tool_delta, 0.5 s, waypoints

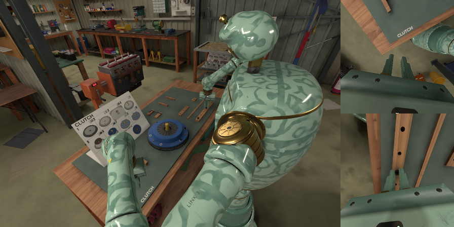R 232 703 1017, 0 100 0, -97 0 25, 11. L -172 541 307, 0 100 0, 97 0 22, 21. Base. Camera 750, -4 59 80, 100 7 0

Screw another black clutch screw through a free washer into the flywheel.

R544522462500500501489 L500500500 B500500500
